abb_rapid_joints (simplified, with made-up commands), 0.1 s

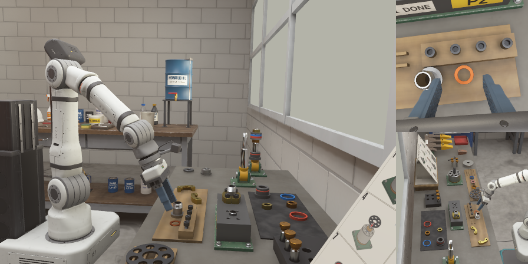R joints 21 -6 130 19 35 -38, 457 -109 73, 42 3 -90, 7 -100 0, 56. Torso joints 277. Base. Camera 679 -957 397, -16 98 -13, 99 17 2
MoveAbsJ [21.0,-6.0,129.7,18.7,34.8,-38.4], v10, fine, tool0;
g_MoveTo 55.8;
Set_torso [277.2];
Set_base [0.0,0.0,0.0];

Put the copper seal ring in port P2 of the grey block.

MoveAbsJ [20.9,-4.0,130.9,20.6,31.2,-40.0], v150, fine, tool0;
Set_base [-0.1,0.0,0.0];
